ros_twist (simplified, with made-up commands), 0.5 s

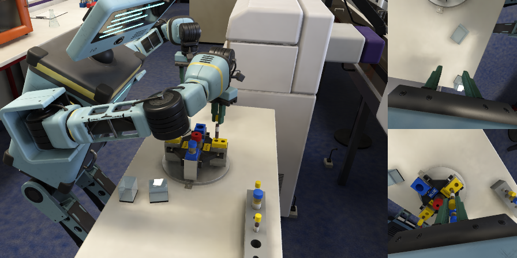R 487 33 196, 0 -1 -100, 85 -53 1, 15. L 330 327 196, 0 -1 -100, -100 0 0, 48. Base. Camera 575 -911 727, -15 84 -52, 98 18 1

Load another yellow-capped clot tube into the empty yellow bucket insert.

right_twist: {linear: {x: -0.002, y: 0.003, z: -0.060}, angular: {x: 0.02, y: 0.00, z: 0.00}}
right_gripper: {position: 0.009}
left_twist: {linear: {x: 0.000, y: 0.000, z: 0.000}, angular: {x: 0.00, y: 0.00, z: 0.00}}
left_gripper: {position: 0.048}
cmd_vel: {linear: {x: 0.000, y: 0.000}, angular: {z: 0.000}}
